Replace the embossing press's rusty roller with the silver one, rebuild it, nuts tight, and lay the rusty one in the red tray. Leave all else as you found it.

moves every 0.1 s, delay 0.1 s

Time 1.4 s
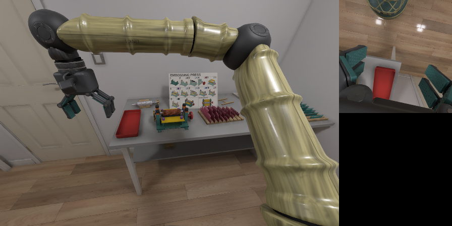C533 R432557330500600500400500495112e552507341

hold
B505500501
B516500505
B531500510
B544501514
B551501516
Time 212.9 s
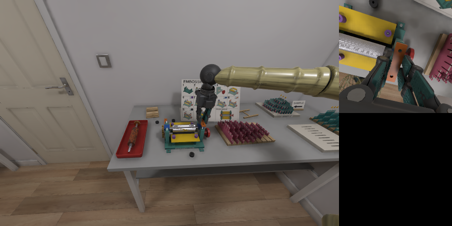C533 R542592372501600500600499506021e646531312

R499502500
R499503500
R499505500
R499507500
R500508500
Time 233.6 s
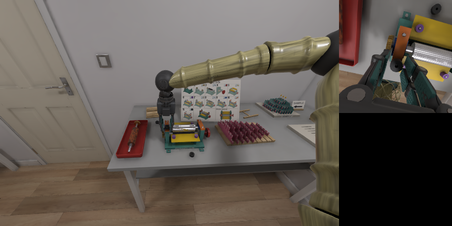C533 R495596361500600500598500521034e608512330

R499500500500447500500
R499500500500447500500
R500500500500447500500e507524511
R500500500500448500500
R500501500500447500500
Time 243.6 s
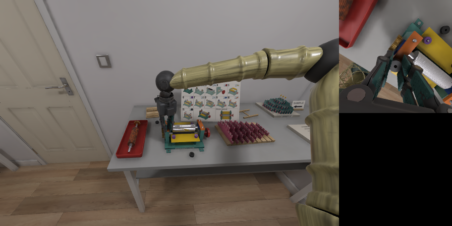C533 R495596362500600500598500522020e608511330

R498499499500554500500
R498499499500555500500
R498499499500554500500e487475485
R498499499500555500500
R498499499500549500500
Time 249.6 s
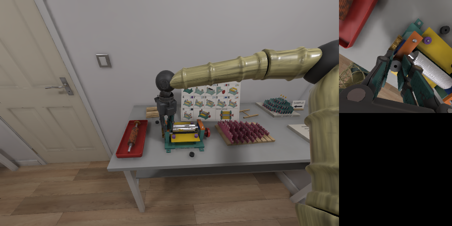C533 R495596362500600500595500531021e609514331

R498500499500554500500e490477489
R498500499500554500500
R498500499500554500500
R498500499500554500500
R498500499500549500500
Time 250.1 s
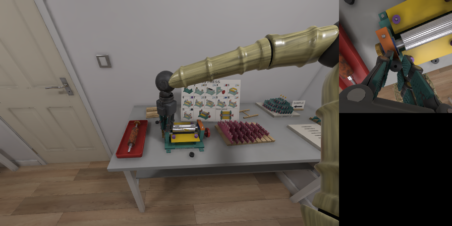C533 R495596362501600500575499434021e603501324

R498500499500529500500e492487491
hold
R498500499500501500500
hold
R498500499500499500513
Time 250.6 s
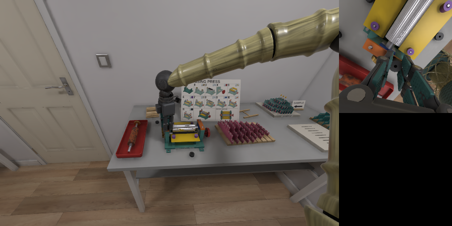C533 R495596362501600500537500407021e599494320

hold
R499500499500493500500
R500500500500473500500
R500500500500454500500
R500500501500446500500
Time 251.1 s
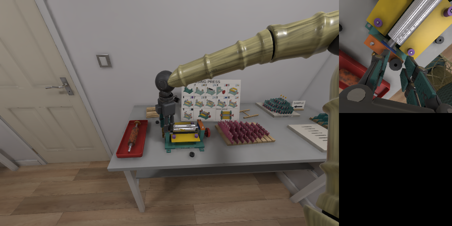C533 R495596362501600500554499416034e601496322

R500500500500445500500
R500500500500446500500e515528515
R500500500500447500500
R500501500500447500500
R499500500500447500500
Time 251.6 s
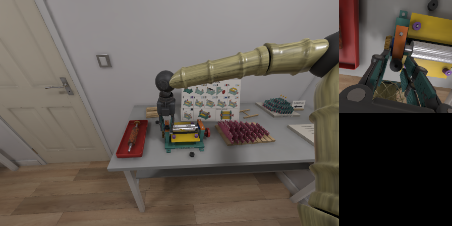C533 R495596361501600500600499503034e608511330

R499500499500448500500
R500500500500448500500e507523511
R500500500500448500500
R500500500500449500500
R500500499500449500500
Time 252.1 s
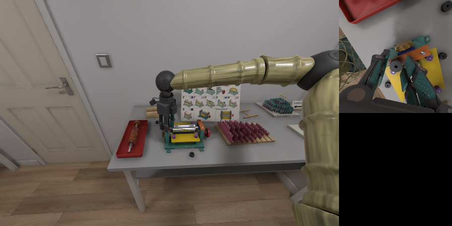C533 R495596362500600500543500590034e612525336

R500500500500448500500e503521509
R500501500500448499500
R500501500500448500500
R499500500500448500500
R500500500500449500500e501518507
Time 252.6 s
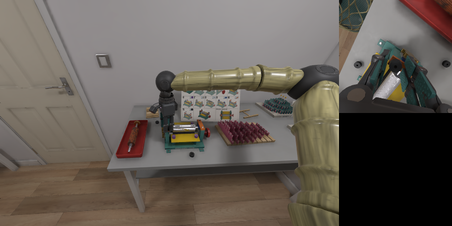C533 R495596361500600500456500590034e614533340

R500500500500449499500
R500500500500448499500
R499500499500448500500e501517506
R499500500500448500500
R500500501500448500500
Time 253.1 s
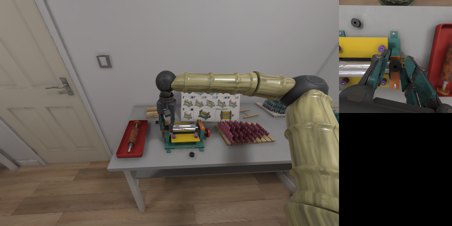C533 R495596361500600500400500502034e614544344

R499500500500449500500e499517506
R499500499500449500500
R500501500500448500500
R500500500500458500466
R500500499500496500500e499503501
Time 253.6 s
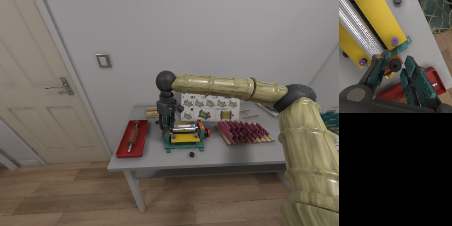C533 R495596362500600500435500424034e614550346

R500500500500534499500e500492498
R499500499500550500500
R499500499500553500500
R499500499500553500500e499486496
R499500499500552500500
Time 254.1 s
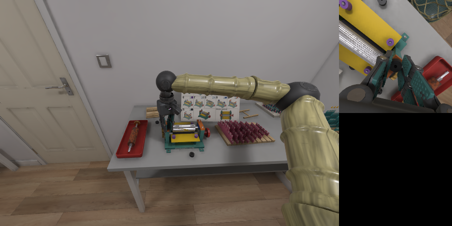C533 R495596362500600500404500474022e614545344

R499500499500552500500
R499500499500552500500
R499500499500553500500e499486495
R499500499500552500500
R499500499500551500500
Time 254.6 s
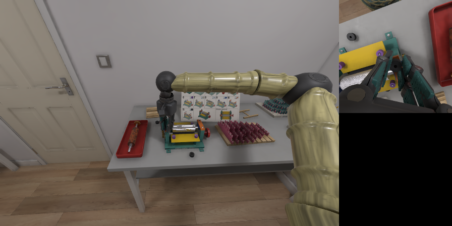C533 R495596362500600500420500560022e614538342

R499500499500552500500
R499500499500553500500e498483493
R499500499500552500500
R499500499500552501500
R499500499500552501500
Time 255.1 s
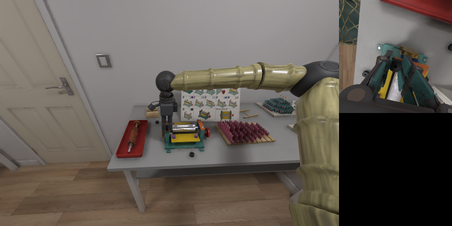C533 R495596362500600500506500600022e612528338

R499500499500552500500e496483493
R499500499500552500500
R499500499500552500500
R498500499500553500500
R499500499500554501500
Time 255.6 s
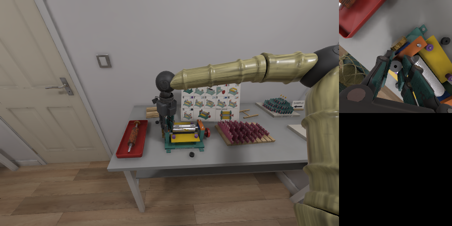C533 R495596362500600500586499551022e610518333

R498500499500555501500
R498500499500557500500e489477488
R498500499499558500500
R498499499499558500500
R498499499500557500500
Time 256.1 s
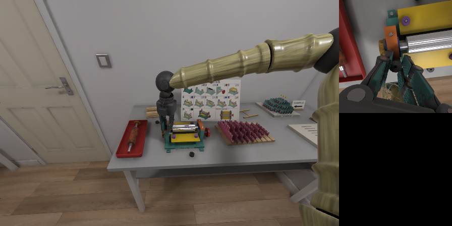C533 R495596362500600500589500453021e605505326

R498498499501552500500
R498498499500532500500
R498498499500512500500
hold
hold
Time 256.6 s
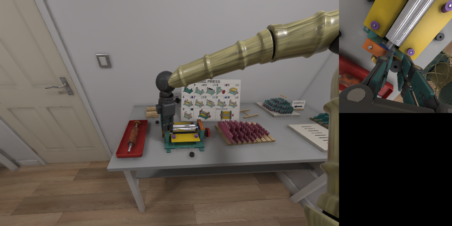C533 R495596362500600500538500407021e599495320

R498498499500516500500e496494497
R498498499500529500500
R498498499500521500500
R498498499500508500500
hold
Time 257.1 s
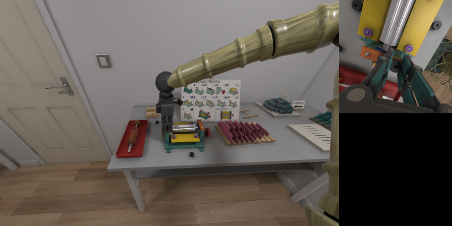C533 R495597362501600500512500401020e597491318

hold
R498498499500501501514
hold
R498498499500501500500
hold
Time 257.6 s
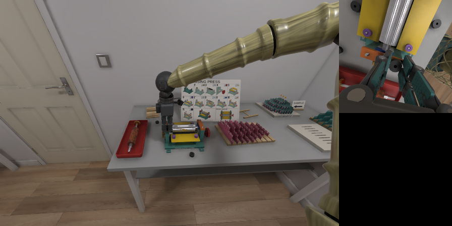C533 R495596362500600500511500401034e597491318

R500500500
hold
hold
hold
R499488501500497500500
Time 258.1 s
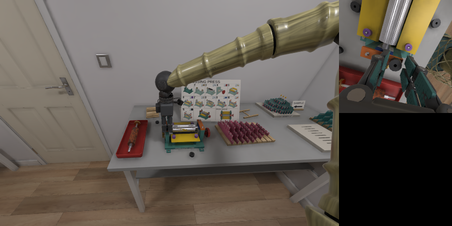C533 R495596362501600500510500401035e597491318

R498477504500492500500
R493476518500478500500
R487482534500463500503
R482490546500455500500
R481496548500453500500
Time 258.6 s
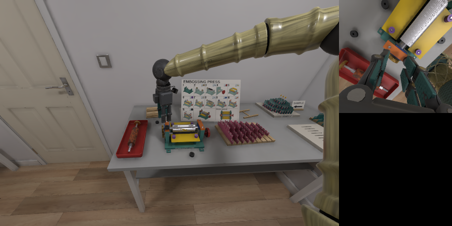C533 R491586372500600500550500413038e597495322

R481500548500453500500
R481506548501453500500
R481516546501452500500e480539534
R482525542501452500500
R486536535501452500500
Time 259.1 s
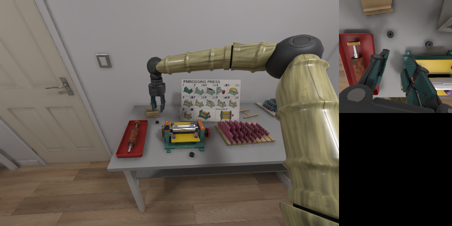C533 R480591400500600499600499494038e585518344

R490544525501453500500
R494547516501454501500
R496547509501457501500
R498540504501467500500
R498528501501478500500
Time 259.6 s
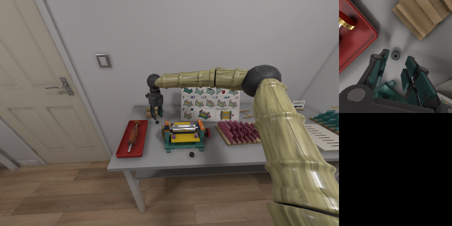C533 R476615408500600500573500568038e582537353

R499514499500489500500
hold
hold
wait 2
R500503501
R499507501
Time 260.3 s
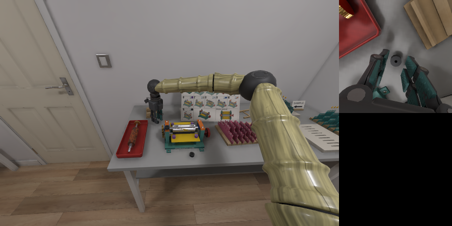C533 R476619408500600500567500575038e582540354

R499510501
R499511500
R500508499
R500505499
R500502500
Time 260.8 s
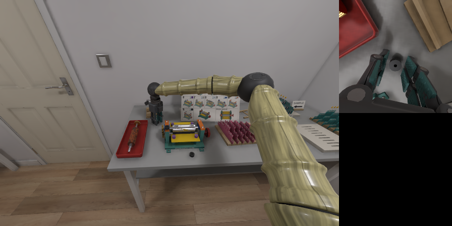C533 R476623408500600500567500575038e581542355

hold
R500500500500500500463
hold
hold
hold
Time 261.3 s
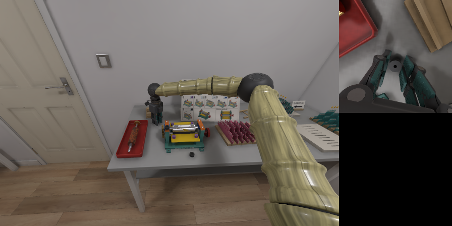C533 R476624408500600500567500575022e581542355

hold
hold
R500488500500491500500
R500476500500481500500
R500469499500468500500
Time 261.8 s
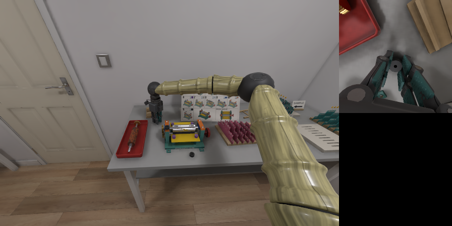C533 R476619408500600500555500583022e582541355

R500469498500456500500
R501469497500451500500
R502467496500450500500
R503467494500450500500e507500498
R504469492500450500500e508501498
